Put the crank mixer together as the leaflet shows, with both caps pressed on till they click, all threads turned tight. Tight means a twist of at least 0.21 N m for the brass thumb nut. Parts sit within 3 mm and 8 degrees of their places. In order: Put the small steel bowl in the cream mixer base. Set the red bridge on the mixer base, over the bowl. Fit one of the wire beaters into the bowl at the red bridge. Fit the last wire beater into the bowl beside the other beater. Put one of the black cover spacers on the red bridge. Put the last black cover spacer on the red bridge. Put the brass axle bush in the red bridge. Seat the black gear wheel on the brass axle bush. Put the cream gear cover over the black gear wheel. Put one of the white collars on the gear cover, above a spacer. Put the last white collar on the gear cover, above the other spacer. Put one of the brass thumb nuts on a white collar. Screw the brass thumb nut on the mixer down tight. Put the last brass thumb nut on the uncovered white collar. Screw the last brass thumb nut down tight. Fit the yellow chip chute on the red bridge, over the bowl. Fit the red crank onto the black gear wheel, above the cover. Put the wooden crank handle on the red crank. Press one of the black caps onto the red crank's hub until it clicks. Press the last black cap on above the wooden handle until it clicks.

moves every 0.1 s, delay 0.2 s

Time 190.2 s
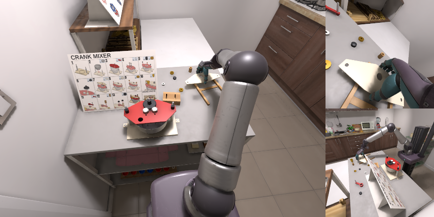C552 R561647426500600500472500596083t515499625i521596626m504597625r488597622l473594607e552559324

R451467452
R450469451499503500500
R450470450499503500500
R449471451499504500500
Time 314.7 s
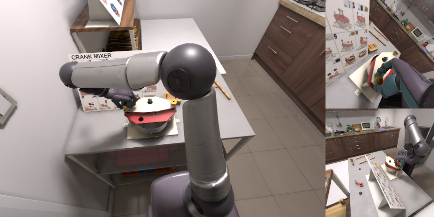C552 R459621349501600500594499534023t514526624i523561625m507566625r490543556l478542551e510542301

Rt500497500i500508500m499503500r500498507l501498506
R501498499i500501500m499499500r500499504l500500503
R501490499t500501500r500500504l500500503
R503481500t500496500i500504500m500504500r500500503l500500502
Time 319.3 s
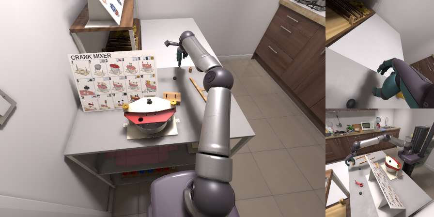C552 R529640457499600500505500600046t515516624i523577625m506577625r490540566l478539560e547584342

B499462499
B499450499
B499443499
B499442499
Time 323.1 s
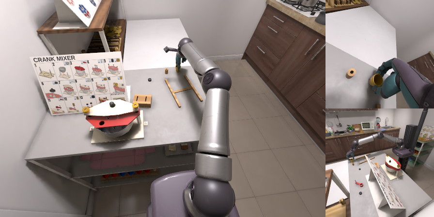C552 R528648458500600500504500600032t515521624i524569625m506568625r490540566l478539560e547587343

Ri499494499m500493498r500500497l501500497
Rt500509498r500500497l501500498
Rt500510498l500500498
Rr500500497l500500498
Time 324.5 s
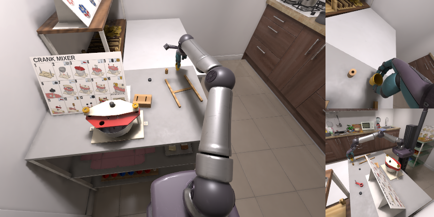C552 R527642455500600500501500600029t515524624i523569625m506567625r490541556l478541551e548581340

R475472433500480500500
R475475431500480500500
R474478430499479500500
R474480429499479500500e522471458
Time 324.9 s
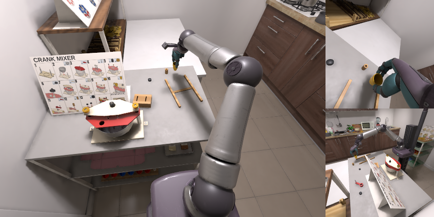C552 R520630438500600501483499599029t515524625i523569625m506567625r490543556l478542551e556564328

R474482429499479500500e522475459
R474483429500479500500e521479459
R473483429500479501500
R473484429500479501500
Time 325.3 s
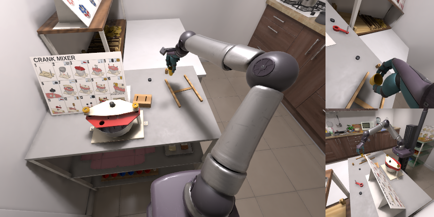C552 R512624417501600501462499593029t515524625i523569625m506567625r490543556l478542551e563553314

R473484428499479501500
R474484428499479500500t499511497
R474484429499478500500e517493467
R474484429500478500500e518496470
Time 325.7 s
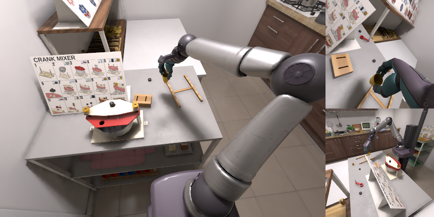C552 R503619395500600502443498582029t515524625i523569625m506567625r490543556l478542551e568547301

R473484429500478500500e519499473
R473484429500479501500
R473484429500479500500
R472484430499478501500
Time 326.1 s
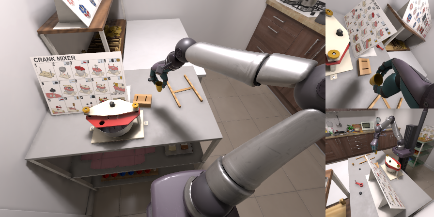C552 R494614374500600502426499567029t514524624i523569625m506567625r490543556l478542551e572545290

R469485431499478500500
R463488435499478501500
R455491442500478501500
R445495452500478501500
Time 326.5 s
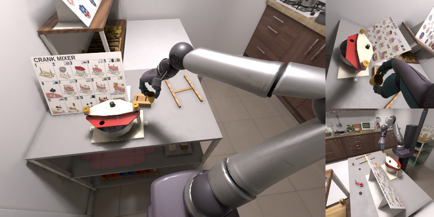C552 R485610353500600502412499548029t514524624i523569625m506567625r490543556l478542551e577546284

R437499462500478501500
R431503472500479501500
R428506479500479501500
R428509486500480501500
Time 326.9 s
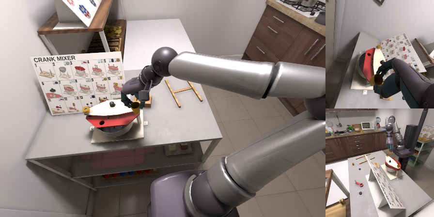C552 R469608337499600502404499527029t514524624i523569625m506567625r490543556l478542551e574545290

R429513493501480501500
R436515499501482501500
R448514504501485501500
R465511505500490500500
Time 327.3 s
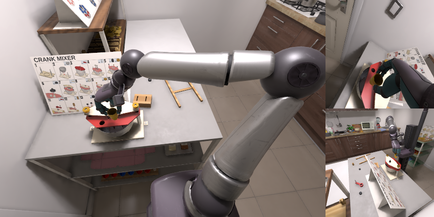C552 R447611332498600501400498505029t514524624i523569625m506567625r490543556l478542551e558545305

R481507504
hold
R498500500501499501500
Rt501511498m500493497
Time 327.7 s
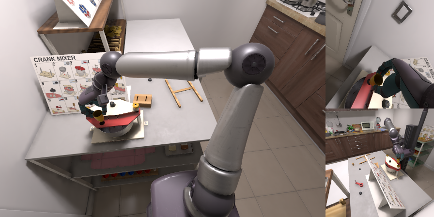C552 R433615334498600501400498491029t514524624i523569625m506567625r490543556l478542551e546550317

hold
hold
hold
hold
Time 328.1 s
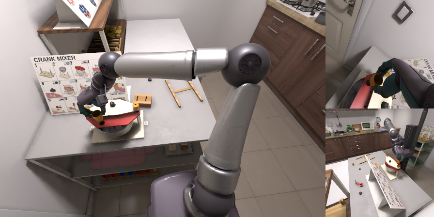C552 R432615334498600502401498490029t514524624i523569625m506567625r490543556l478542551e546551318

R502499499
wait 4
R502501498502500500500
R502504497504500500500
R502505495506500500500
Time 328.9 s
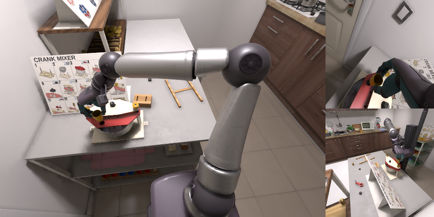C552 R433615334498600502401498490029t514523624i523569625m506567625r490543556l478542551e546551318

R502506494507500500500
R502506494508500500500
R502507494509500500500
R502507494509500501500
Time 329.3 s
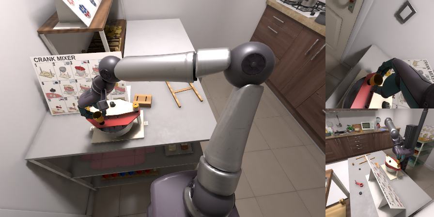C552 R433617333498600508400499490029t514523624i523569625m506567625r490543556l478542551e546549315

R501506494508500501500
R501506496506500501500
R501505496504500500500
R501504496
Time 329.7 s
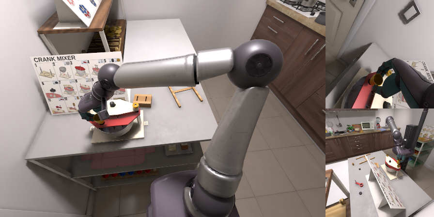C552 R433619332497599517400499490029t514523624i523569625m506567625r490543556l478542551e545545311

R502503497500500500500e500502502
R502503499497500500500e501506509
R501503502494500500500e502511516
R501504505491500499500
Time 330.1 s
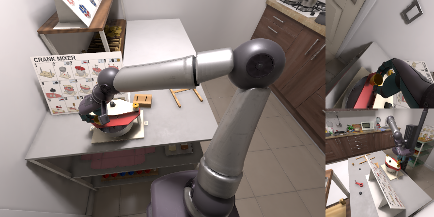C552 R433620332498598519400499490029t514523624i523569625m506567625r490543556l478542551e544544309

R500504506489500499500
R500505506488500499500
R500505505488500499500t501511498
R501504504491500499500t501505499i500498500m500497499
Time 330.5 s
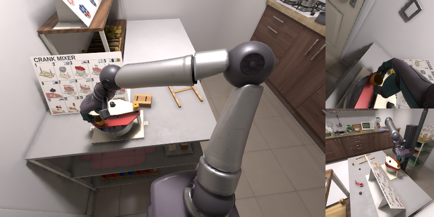C552 R433622333498600510400499490029t514523624i523569625m506567625r490543556l478542551e545548315

Rt500499500i500501500m500501500
R501501500t500498500i500502500m500502500
Rt499496500i500504500m500504500
Rt500495500i500506500m500508500r500498502l500499502
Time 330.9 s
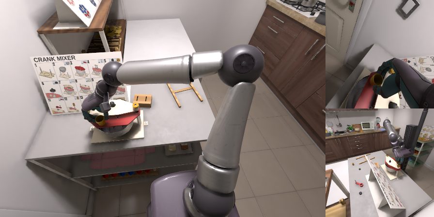C552 R433623334499600500400499490032t515522624i523569625m506568625r490543556l478542551e545553320

Rt500496500i500504500r500499504l500499503
Rt500499500m500504500r500497505l501497504
Rr500499506l501499505
hold
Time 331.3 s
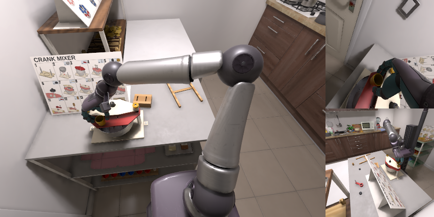C552 R433624334499600500400499490043t515518624i523575625m506575625r490542558l478540553e545553321

Rr500500504l500500503
hold
Rr500500502l500500502
hold
hold
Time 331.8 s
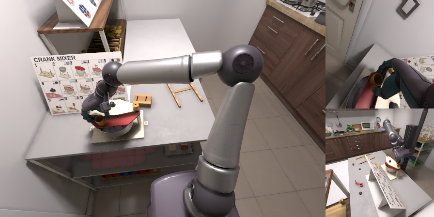C552 R433624334499600500400499490042t515518624i523575625m506575625r490540565l478539558e545553321

R501489499
R502479501499501500500t500505500i500496500m500496500
R505474508497503500500
R509476517493507499500t500505500i500496500m500496500
R515482530490511499500t500501500i500499500
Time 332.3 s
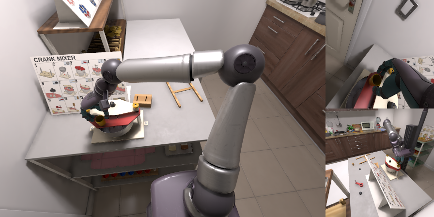C552 R433620334499600500400499491038t515520624i523573625m506573625r490540566l478539559e545552320

R521486542487516500500t501504499i500499500m500498500
R525489550485519500500t500502500i500498500m501497500
R527491553484520501500t500504499i500499500m500499500
R528494554484520502500t500500501i500498500m500499500e516516512
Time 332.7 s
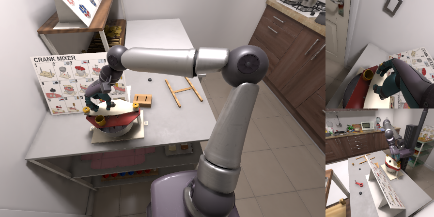C552 R437615343499599489400499503031t515525624i523570625m506570625r490540566l478539559e547553320

R531497554485521503500t500503500m500499500e517517512
R535501554485521503500t500498500i500501500m500501500
R537504554485521504500t500499500i501500500m500499500
R540506554486521505500
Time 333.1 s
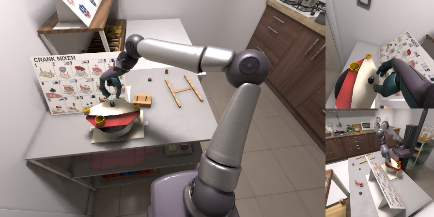C552 R446613359492596473403499525027t515527624i523568625m506568625r490540566l478539559e552558323

R541507555487521506500i500499500m500499500
R540509556487522506500
R536510558488522507500
R529512560488522508500
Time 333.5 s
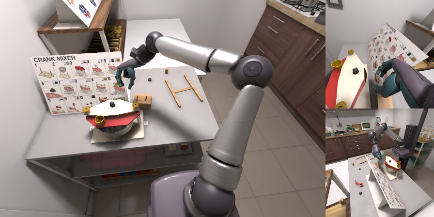C552 R457615375480590462411500546028t515525624i524569625m506568625r490540566l478539559e559563326

R521513564489522508500
R510516567490522508500e493532524
R499518569492523508500e484534527
R488520568493523508500
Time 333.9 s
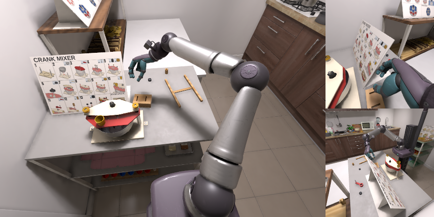C552 R466618394463582457425500566028t515525624i524568625m506568625r490540566l478539559e562570330

R479521566494523507500
R470521562496523506500
R462522558497523505500
R455522553498523505500
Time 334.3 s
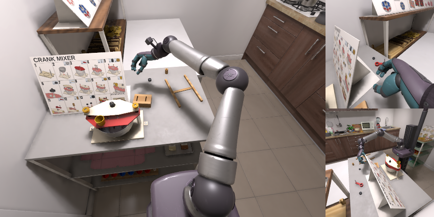C552 R462624416446575462443501582028t515525624i524568625m506568625r490540566l478539559e556580338

R449523548499523504500
R445522543500523503500
R444521539500522503500
R451517531501519502500
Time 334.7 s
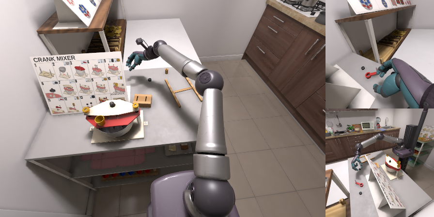C552 R449631434435571474464501593028t515525624i524568625m506568625r490540566l478539559e541588345

R461513522501515502500
R475506513
R487502506
hold
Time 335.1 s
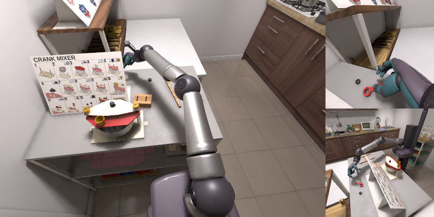C552 R435637444430570487483501598028t515525624i524568625m506568625r490540566l478539559e523596347

hold
hold
hold
R501509500500501500500
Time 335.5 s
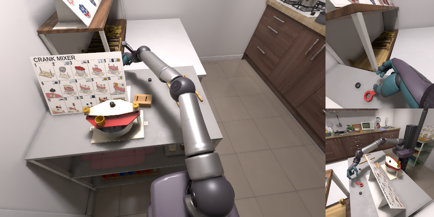C552 R432637446429570489485500599028t515525624i524568625m506568625r490540566l478539559e518597347

R501518501
R501526501
R501527501
R501525499
R501521499
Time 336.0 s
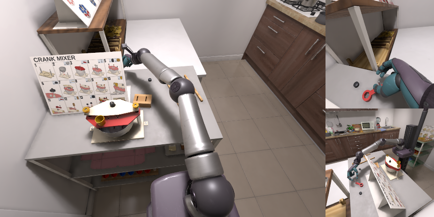C552 R432642446429570490486500599028t515525624i524568625m506568625r490540566l478539559e518600347

R501514499
hold
hold
hold
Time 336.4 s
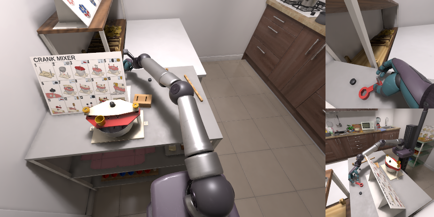C552 R432649446429570490486500599028t515525624i524568625m506568625r490540566l478539559e518603348

Rt500505500i500496500m500496500
hold
Rt500505500i500496500m500496500
Rt500504500i500496500m500496500
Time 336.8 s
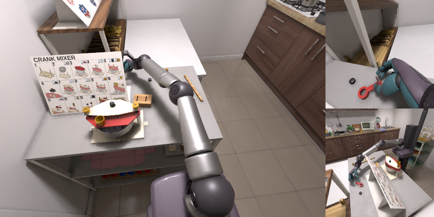C552 R432650447429570490486500599025t515527624i524567625m506566625r490540566l478539559e518604348

Rt500504500i500496500m500496500
Rt500504500i500496500m500495500
Rt500504500i500496500m500495500
Rt500504500i500496500m500495500
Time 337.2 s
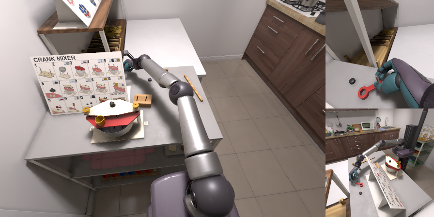C552 R432650447429570490486500599014t515532624i524562625m506561625r490540566l478539559e518604348

Rt500505500i500496500m500495500
Rt500505500i500496500m500495500
Rt500503500i500495500m500498500
Rt500500499i500495500m500500499
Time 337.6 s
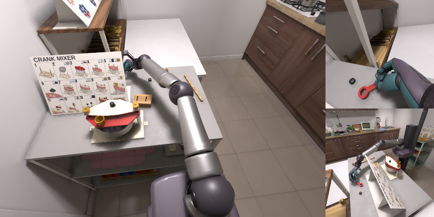C552 R432650447429570490486500599005t515537625i524557625m506556625r490540566l478539559e518604348

Rt500503499i500499500m500498499
Rt500508498i499499499m500496499
Rt501512496i499498498m500494498r500500497l501500497
Rt501511497i499497498
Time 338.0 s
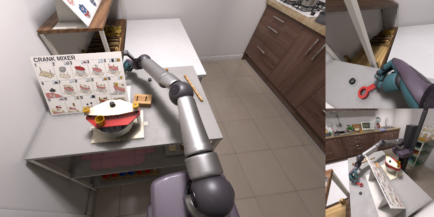C552 R432650447429570490486500599003t515536625i524554626m506555625r490540566l478539559e518604348

Ri499496498
Rr500500497l501500498
Ri499496499l500500498
hold
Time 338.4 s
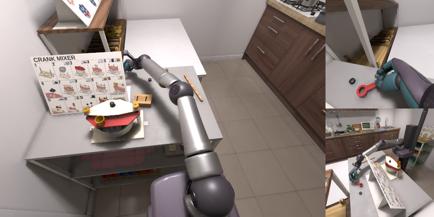C552 R432650447429570490486500599001t516539625i524555625m507555626r491540563l479539556e518604348

Rt500509497r500500497l500500498
hold
Rr499501497l500501498
R503499498
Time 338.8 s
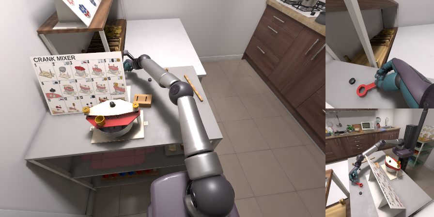C552 R432650447429570490486500599001t516539625i523555625m507555626r491540560l479539554e518604348

R509497498
R517495498501500499500r500501499l500501499
R527494499
R536494498502500498500
R542496497502500497500r500501499l500501499
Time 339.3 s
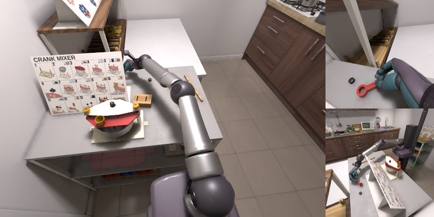C552 R434650446429570490486500599001t516539625i523555625m507555626r490541557l478541552e520603348

R545496497502500497500
R546497496502500497500e540488498
R546497496502500497500e539490497
R546497495502499497500e538490495
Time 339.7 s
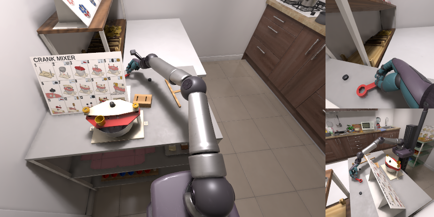C552 R445648446431572492486498599001t516539625i523555625m507555626r490542556l478542551e530597347

R546498493502499497500e537489493
R544499491502500497500
R541500490502500498500
R533502491501500498500
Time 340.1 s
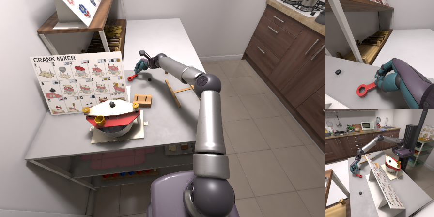C552 R459648445433574493486497599001t516539625i523555625m507555626r490542556l478542551e542593346

R524504493
R514504496
hold
hold
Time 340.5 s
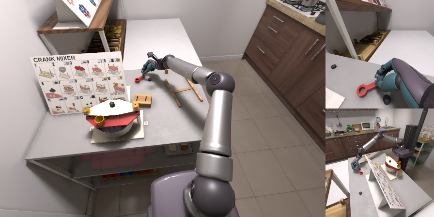C552 R470649442435576494486495599001t515539625i523555625m507555626r490542556l478542551e551590343

hold
hold
R501499499501500500500t500506498i500497499m499496498
Rt500502499i500499499m500499499
Rt500499500i500501500m500501500
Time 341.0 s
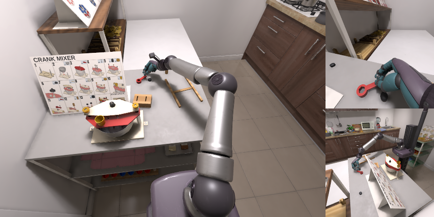C552 R472650442435576494486496599001t516539625i523555625m507555626r490542556l478542551e553590343

Rt500497500i500504500m500504500
Rt500495500i500505500m500505500
Rt500487500i500514500m500514500r500500503l501498502
Rt500489500i500510500m500511500r500499504l500499503
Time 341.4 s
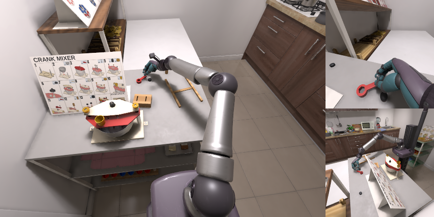C552 R472650442435576495486495599005t515537625i524556625m507556626r490542556l478542551e553590343

Rt500493500r500500505l500499504
Rr500500504l500499503
Rr500500504l501498504
R500497499
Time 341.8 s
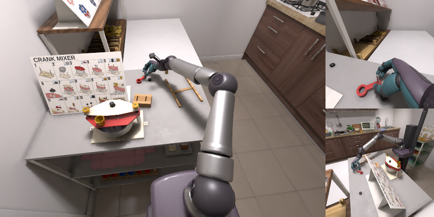C552 R472650442435576495486495599028t515526625i524568625m506569626r490542560l478541554e553590343

R500488499l501499503
R500477499t500495500i500506500m500505500r500500502
R499472498500498498500t500491500i500509500m500508500r500499501
R498473498500496496500r500499501l500500501
